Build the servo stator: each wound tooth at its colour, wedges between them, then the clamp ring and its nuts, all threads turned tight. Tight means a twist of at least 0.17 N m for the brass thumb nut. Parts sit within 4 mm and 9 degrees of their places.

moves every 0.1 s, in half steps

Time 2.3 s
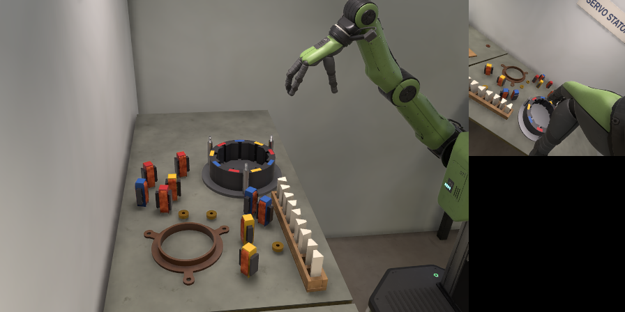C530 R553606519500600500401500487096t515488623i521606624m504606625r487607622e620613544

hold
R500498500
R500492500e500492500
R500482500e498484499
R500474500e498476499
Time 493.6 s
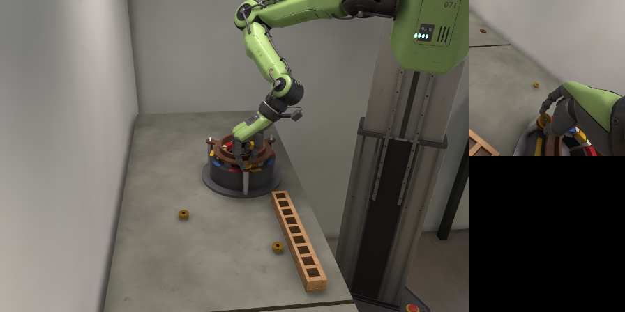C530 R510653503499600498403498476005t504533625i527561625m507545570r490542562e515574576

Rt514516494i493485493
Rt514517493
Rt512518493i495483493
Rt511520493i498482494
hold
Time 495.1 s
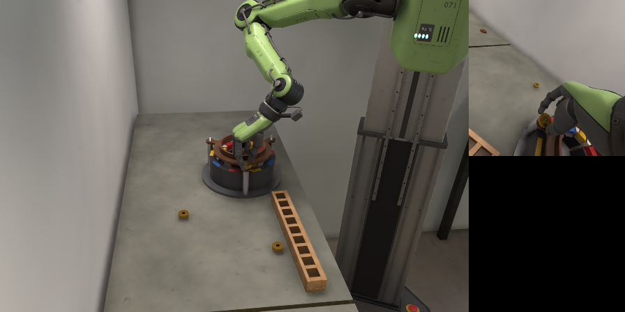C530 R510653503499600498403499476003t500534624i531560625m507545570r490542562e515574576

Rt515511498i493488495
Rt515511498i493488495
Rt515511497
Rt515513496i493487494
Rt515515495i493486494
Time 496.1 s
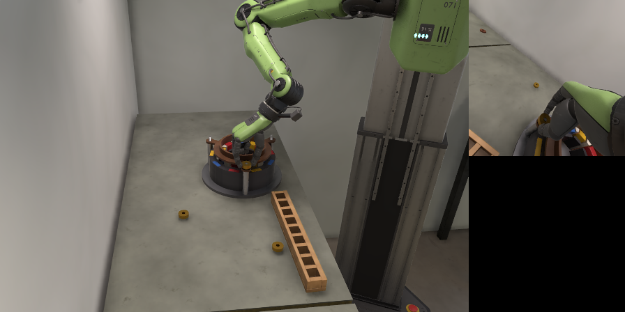C530 R510653504499600498403498476011t516529625i516566626m507545570r490542562e515574576

Rt501496500i498504500
Rt500496500i499504500
Rt495497500i503503500
Rt489501500i511499500
Rt484505500i516495500
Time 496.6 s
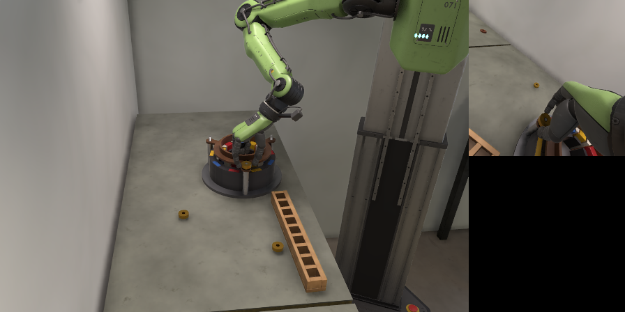C530 R511653503499600498403498476017t512525625i518570626m507545570r490542562e515574576

Rt485508499i514492499
Rt494510500i506491499
Rt505514499i497487497
Rt513517498i492483495
Rt515511499i492487496
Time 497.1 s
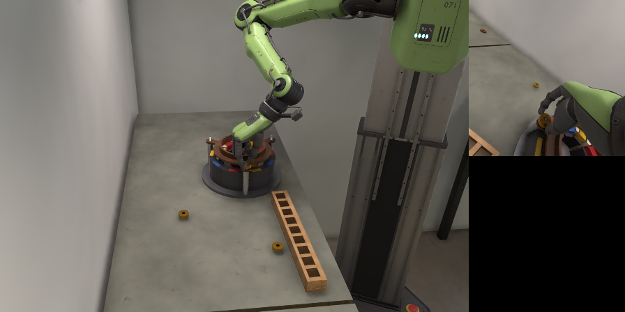C530 R511653503499600498403499476001t501535624i530559625m507545570r490542562e515574576

Rt515511498
Rt515511497i493488495
Rt514513496i493487494
Rt514515495
Rt514516494i493485493
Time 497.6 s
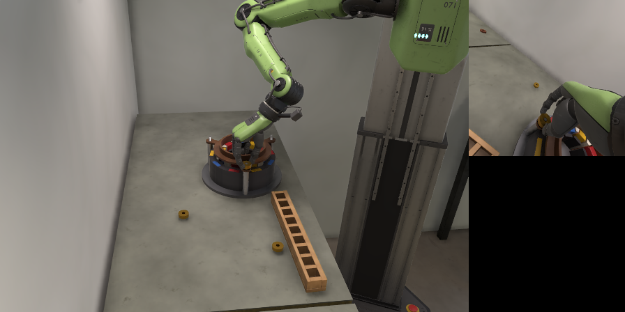C530 R510653503499600498403498476007t506531625i525562626m507545570r490542562e515574576

Rt513517493i494484493
Rt512519493i495483494
hold
Rt503500499i498501500
Rt501498499i499503500
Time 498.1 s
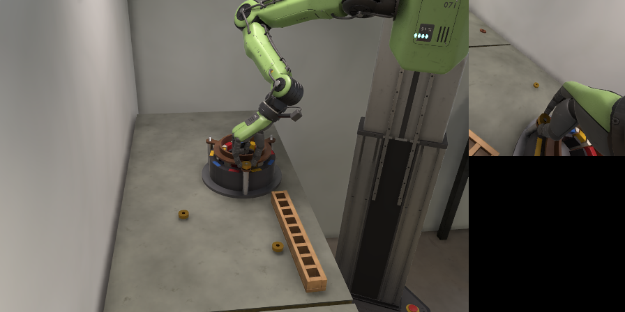C530 R510653504499600498403498476012t516529625i515566625m507545570r490542562e515574576

Rt501496500i499505500
Rt498497500i501503500
Rt491499500i507501500
Rt485503500i514496500
R500502500t483507500i515493500
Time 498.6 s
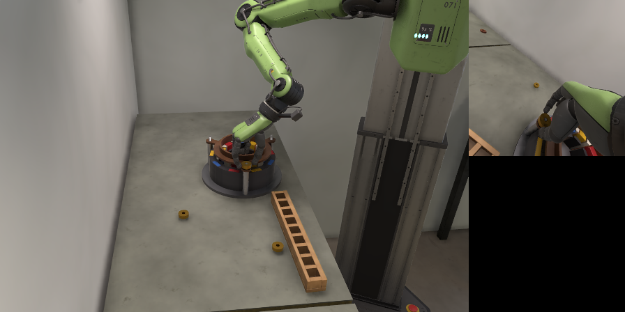C530 R511653503499600498403498476017t512525624i519570626m507545570r490542562e515574576

Rt490509500i510491500
Rt501512499i500489498
Rt511516498i493484496
Rt514517497i491483494
Rt515511499i493488496
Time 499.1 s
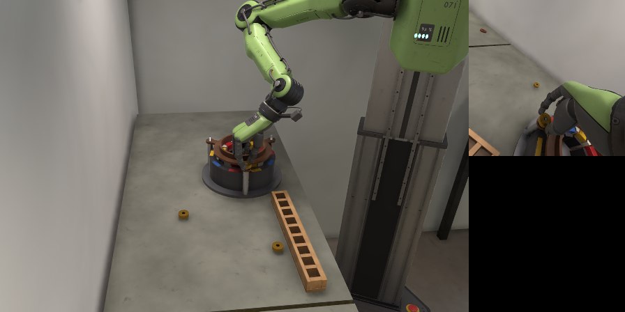C530 R510653503499600498403499476001t501535624i529559625m507545570r490542562e516575576

Rt515511498i493488495
Rt515512497
Rt515514495i494487493
Rt514516494i494485493
Rt514517493i494485493
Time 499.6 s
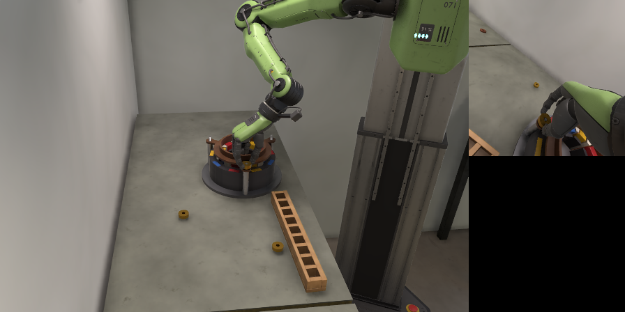C530 R510653503499600498403499476007t507531625i525563625m507545570r490542562e516575576

Ri495483494
Rt511519493
Ri499482494
Rt503499500i498502500
Rt502496500i498505500
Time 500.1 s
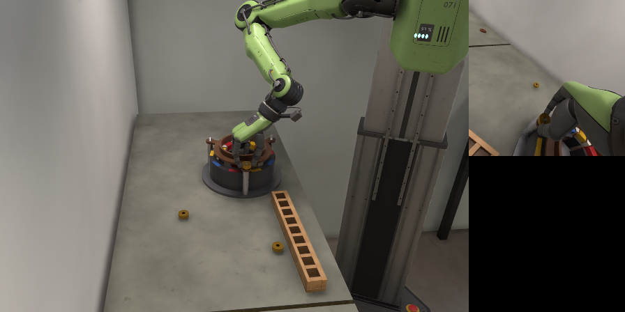C530 R510653504499600498403499476012t516528624i516566625m507545570r490542562e516575576

Rt500496500
Rt494498500i504502500
Rt487501500i512498500
Rt483506500i516494500
Rt487509499i513492499
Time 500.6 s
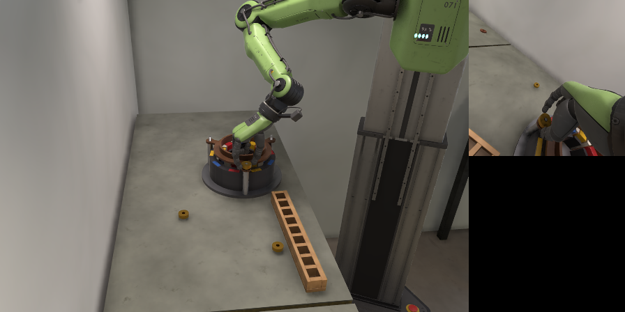C530 R510653503499600498403499476015t505526625i526568626m507545570r490542562e516575576

Rt496511499i504490499
Rt507514499i495486497
Rt513517498i491483495
Rt515511499i492488496
Rt515511498
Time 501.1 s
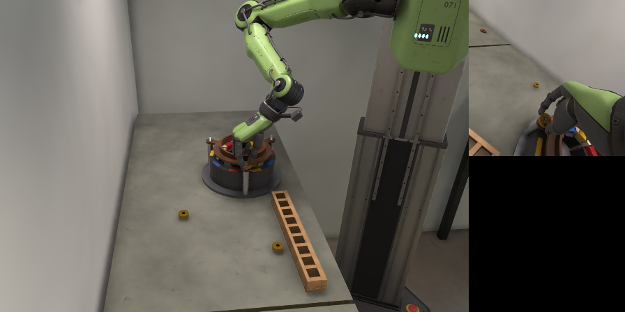C530 R511653503499600498403499476002t501535624i529559625m507545570r490542562e516575576

Rt515512497i493488495
Rt515514496i494487494
Rt514515495i493486494
Rt514517494i494485493
Rt513518493i495484493
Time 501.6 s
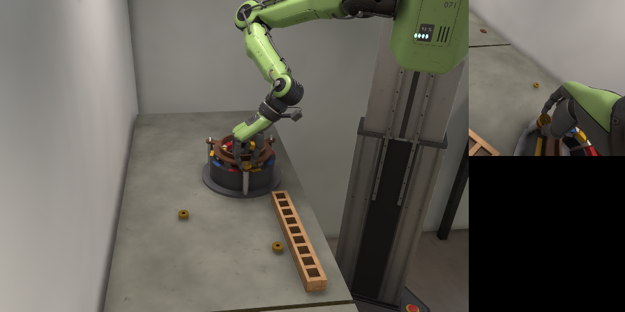C530 R510653503499600498403499476009t509530625i522564626m507545570r490542562e516575576

Ri497482494
Rt509520493
Rt502500499i497501500
Rt500497499i499503500
Rt499495500i499504500
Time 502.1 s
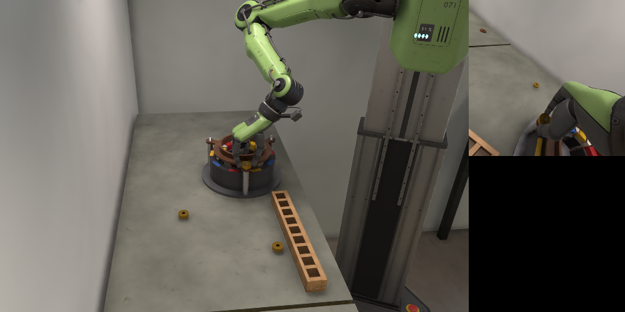C530 R510653503499600498403498476013t517527624i515567626m507545570r490542562e516575576

Rt496497500i502503500
Rt489500500i509500500
Rt484505500i515496500
Rt484508500i515493500
Rt492509500i508491499
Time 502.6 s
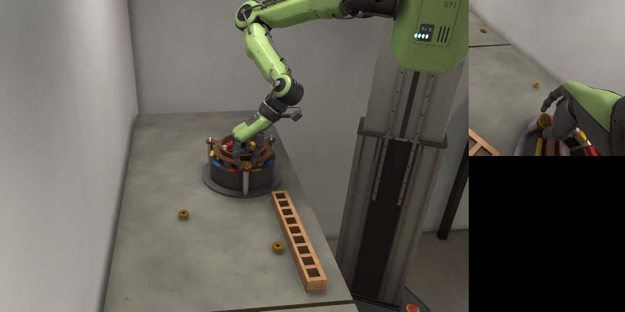C530 R510653503499600498403499476012t501528625i529566626m507545570r490542562e516575576

Rt504513499i499488498
Rt512517498i492484495
Rt514517497i492484494
Rt515511498i493488495
Rt515511497
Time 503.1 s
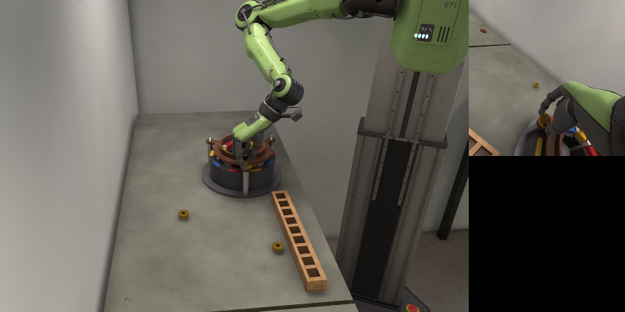C530 R510653503499600498403499476001t501535624i529559625m507545570r490542562e516575576

Rt516512497i493488495
Rt515514495i493487494
Rt515515495i493486494
Rt514517494i493485494
Rt513518493
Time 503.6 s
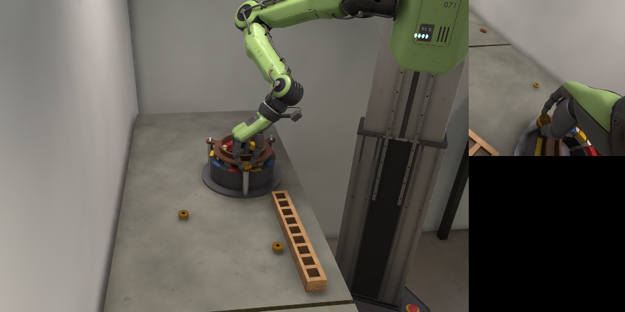C530 R510653503499600498403499476009t509530625i522564626m507545570r490542562e516575576

Rt511520493
Ri500482494
Rt502499499i498503500
Rt501496499i498505500
Rt499496500i500505500
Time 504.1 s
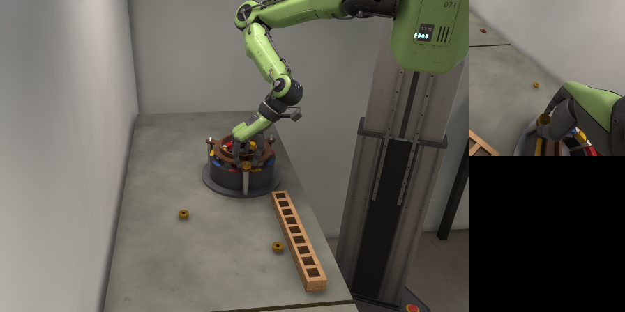C530 R510653503499600498403498476014t516527624i515568626m507545570r490542562e516575576

Rt493498500i506502500
Rt486502500i513498500
Rt483507500i515493500
Rt488509500i511492500
Rt499512499i502489498
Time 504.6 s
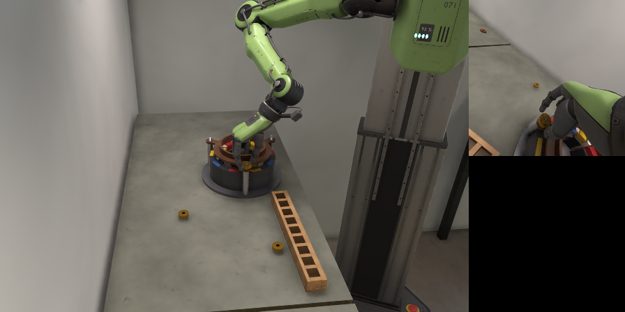C530 R510653503499600498403499476010t499530625i531564626m507545570r490542562e516575576

Rt509515498i494485496
Rt514517497i491483494
Rt515511499i493488496
Rt515511498
Rt515512497i493488495
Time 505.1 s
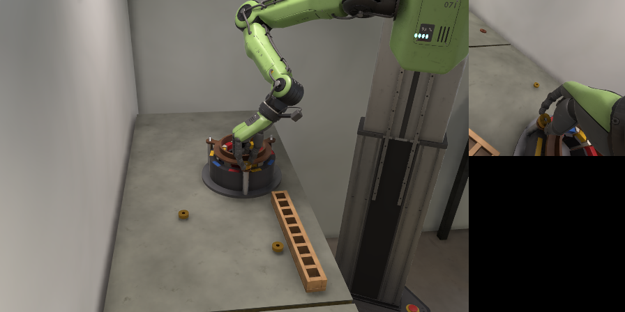C530 R510653503499600498403498476004t503533625i528560625m507545570r490542562e516575576

Rt515514496i493487494
Rt515515495i493486494
Rt513517494i494485494
Rt512518493
Rt511519493i497482494
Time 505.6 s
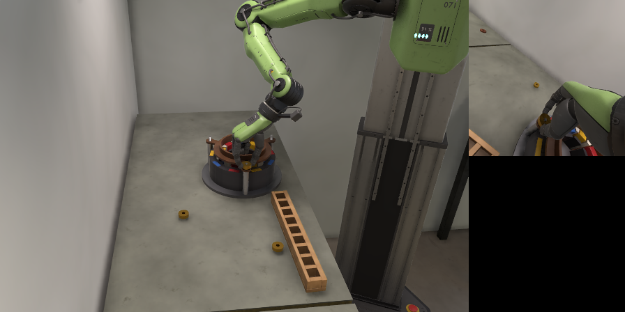C530 R510653503499600498403499476010t512529625i519565626m507545570r490542562e516575576

hold
Rt503499500i497501500
Rt502496500i498504500
Rt501496499i499505499
Rt496497499i504503499
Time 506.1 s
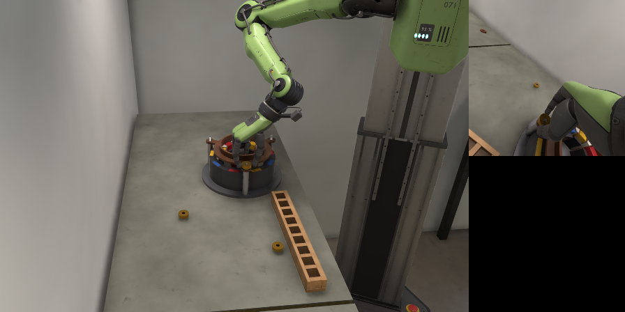C530 R510653503499600498403499476016t517526625i515569625m507545570r490542562e516575576

Rt488501500i510500500
Rt483505500i515495500
Rt485508500i514492500
Rt494510499i506491499
Rt505514499i497487498
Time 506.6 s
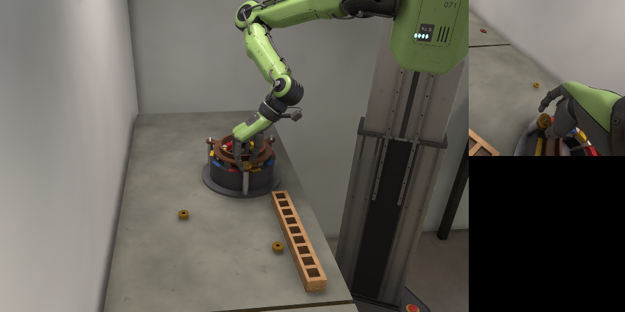C530 R510653503499600498403499476009t499530624i531564625m507545570r490542562e516575576

Rt513517498i492483495
Rt516512499i493487496
Ri493488495
Rt515511498
Rt515513496i493487494
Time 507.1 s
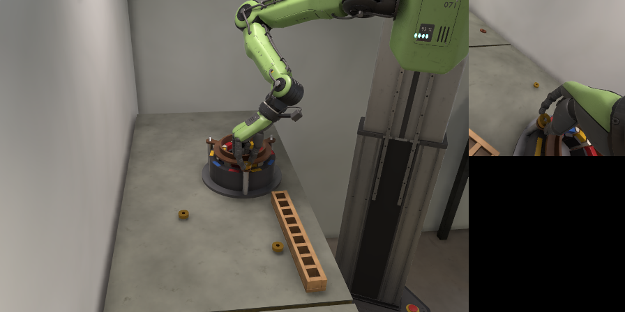C530 R510653503499600498403499476004t504533625i528560625m507545570r490542562e516575576

Rt515514495i493486494
Rt515516494i493486494
Ri493485494
Rt513518494i494484494
Rt513519493
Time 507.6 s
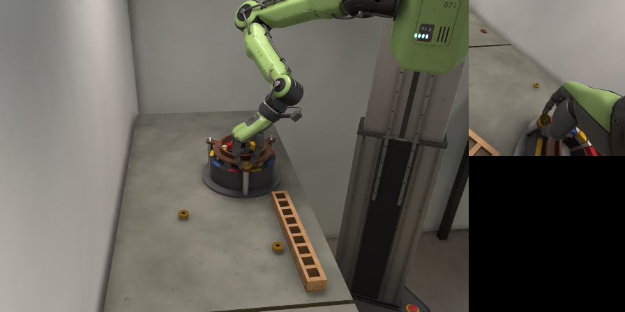C530 R510653503499600498403499476009t509530624i520564625m507545570r490542562e516575576

Rt507500500i496501500
R501500503500502500500t506498500i498504500
Rt506496500i498506500
Rt502497499i501504499
Rt493499500i508501500
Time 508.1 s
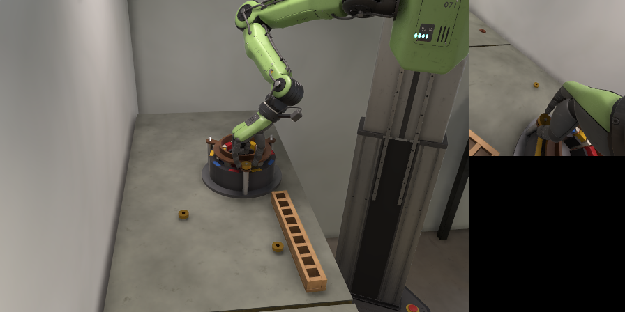C530 R510653503499600498403499476017t516525624i515570625m507545570r490542562e516575576

Rt485504500i514496500
Rt483508500i515493500
Rt490509499i509492499
Rt501512499i500489498
Rt511516498i494485496
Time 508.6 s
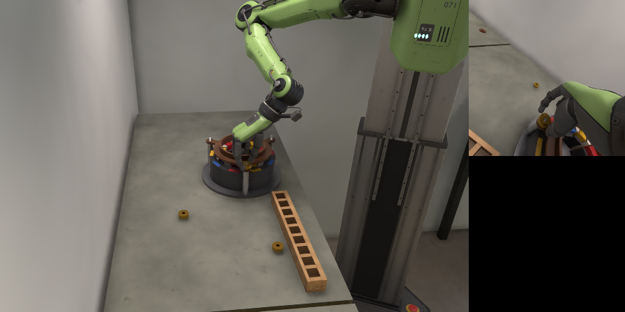C530 R510653503499600498403499477004t499534624i531561625m507545570r490542562e516575576

Rt514517497i492483495
Rt515511499i493487496
Rt515511498
Rt515512497i492487494
Rt516513496
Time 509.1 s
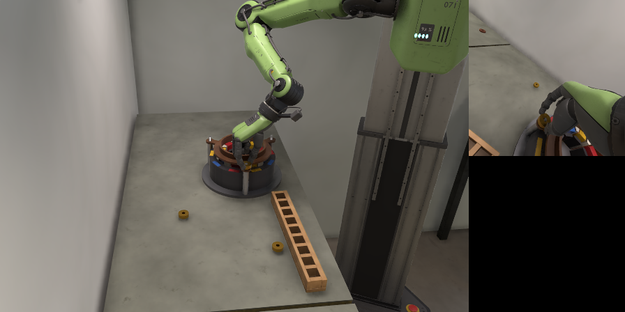C530 R510653503499600498403498476003t502534624i527560625m507545570r490542562e516575576

Rt517514495i493486494
Ri494486494
Rt518516494i494486494
Ri495485494
hold
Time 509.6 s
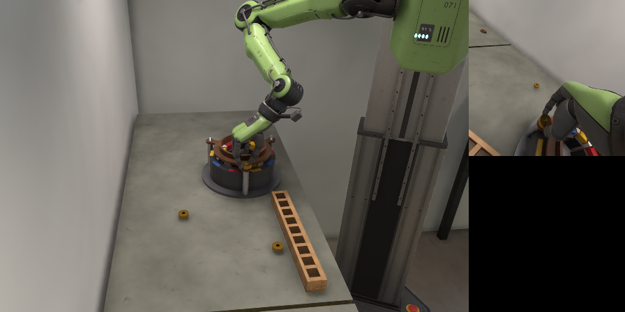C530 R510653503499600498403499476008t504530623i519563625m507545570r490542562e516575576

R503500503t513514497i499488496
Rt512504500i498499499
Rt513495501i497507500
hold
Rt508496500
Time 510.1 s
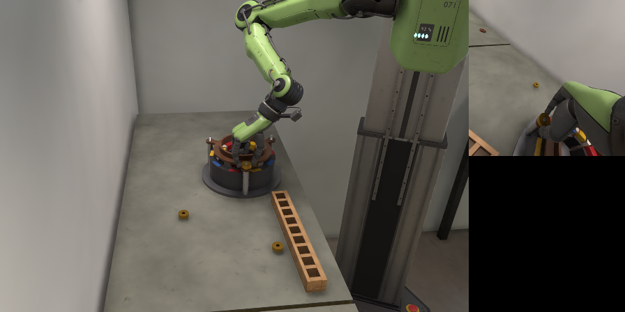C530 R510653504499600498403499476016t515526624i515569625m507545570r490542562e516575576

Rt501498500i500502500
Rt499499500
Rt500501500
Rt499500500i500499500m500500502r500499501
Rr500498504
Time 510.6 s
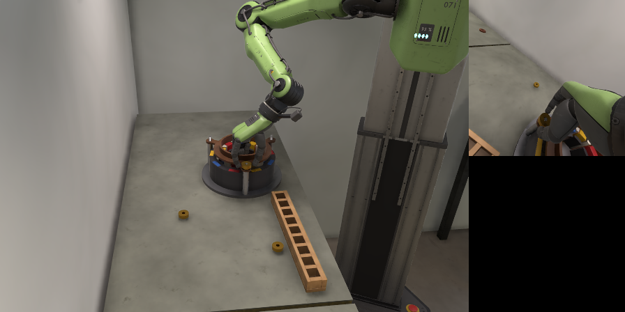C530 R510653503499600498403499477018t516525624i515571625m507544570r490542562e516575576

hold
R500496500m499500502
R500486500e496484499
R500470500e500470500
R500460500m500500502e504462501
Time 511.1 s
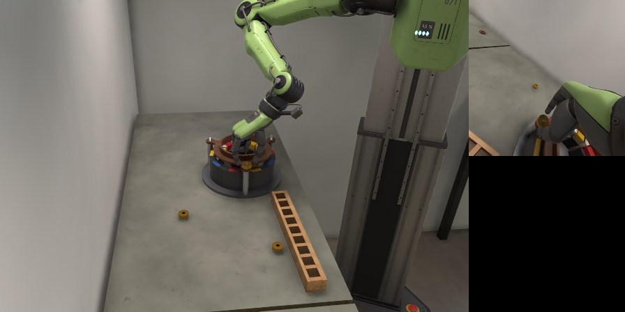C530 R510650503499600498403498477018t515524624i515570625m506544572r490540566e515572576

R500462500e502464501
R500476500e502476501
R500490500m500500501
hold
hold
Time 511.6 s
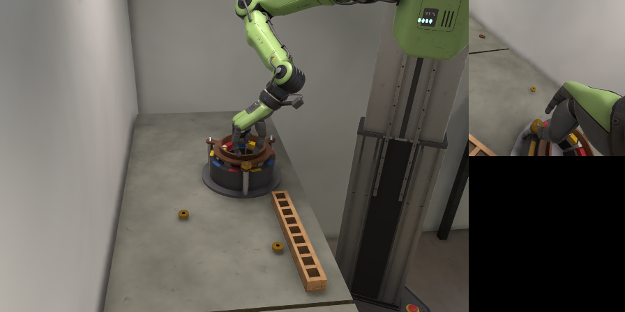C530 R510644503499600498403499477017t515524624i515570625m506544574r490540566e516566576

hold
R483500494501492503500t499495500i500504500
R462502486502482505500t499493500i500506500
R448506479504472506500t500494500
R444510473505468504500
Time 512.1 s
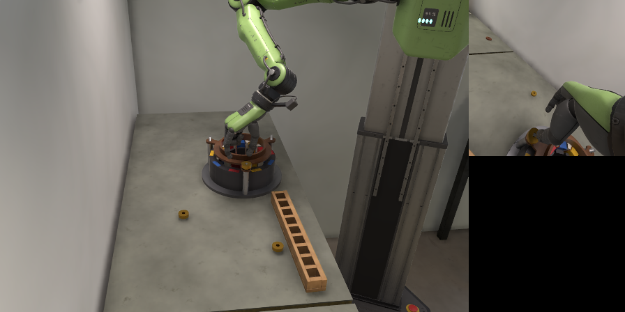C530 R505645502497600499405496468024t515520624i515574625m506544574r490540566e509558570

R449514471504464501500
R458518470503464497500
R462518471501464496500
R458514470501464496500
R449504464499464497500
